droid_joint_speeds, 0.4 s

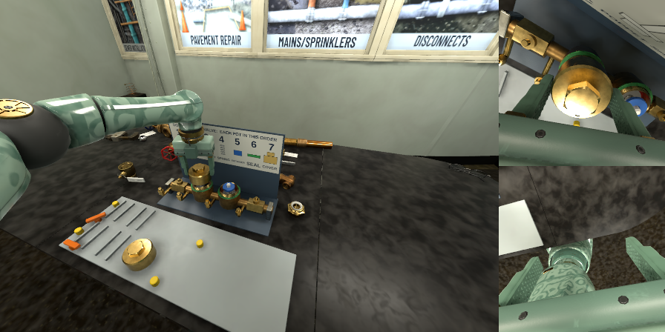R joints 160 61 -95 116 -111 157 -168, 340 -285 407, 0 -1 -100, -25 -97 1, 110. L joints 119 23 -117 59 142 -96 64, 662 220 141, -1 1 -100, 8 -100 -1, 73. Torso joints 201. Base. Head 6 36. Camera 217 9 499, 80 8 -59, 10 -100 0

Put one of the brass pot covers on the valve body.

[0.00, 0.00, 0.00, 0.00, 0.00, 0.00, 0.00, 0.00, -0.08, 0.00, 0.01, 0.01, -0.09, 0.09, -0.02, 0.46, 0.000, 0.000, 0.000, 0.000, 0.00, 0.00]
